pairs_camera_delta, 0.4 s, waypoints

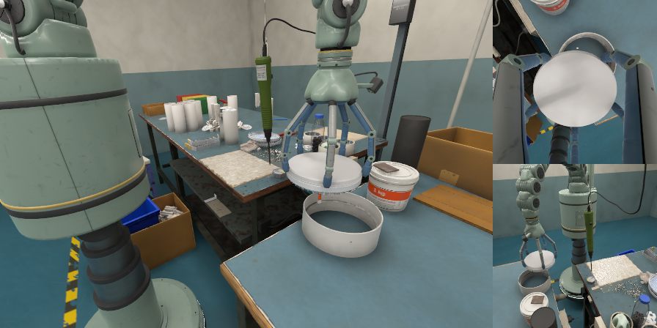R 169 1 493, 4 92 40, -75 29 -60, 151, tips 0 -82 192, 78 -25 192, 48 66 192, -48 66 192, -77 -25 192. Camera 363, -4 -92 -40

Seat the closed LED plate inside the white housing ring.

position x=+34 y=+27 z=-15 rotation rx=-4.8 ry=-12.1 rz=-0.7 grip=-15 thumb thumb_x=+0 thumb_y=+20 thumb_z=+1 index index_x=-34 index_y=+11 index_z=+2 middle middle_x=-20 middle_y=-29 middle_z=+2 ring ring_x=+20 ring_y=-28 ring_z=+2 little little_x=+34 little_y=+11 little_z=+1
